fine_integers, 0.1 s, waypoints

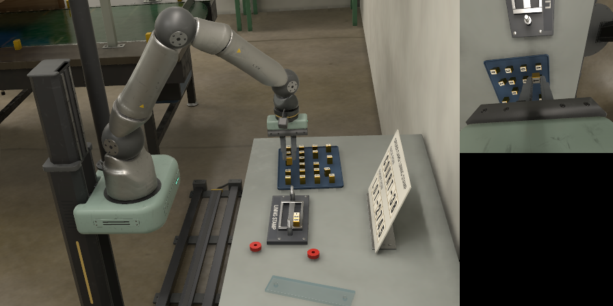R 485 103 93, 0 0 -100, -100 -3 0, 15. Base. Camera 596 -1552 977, -15 87 -46, 99 12 -9
48493,10262,9325,-22498,21915,4,1498,0,0,0

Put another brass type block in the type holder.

49730,555,9503,-22655,21819,13,0,3,-17,0
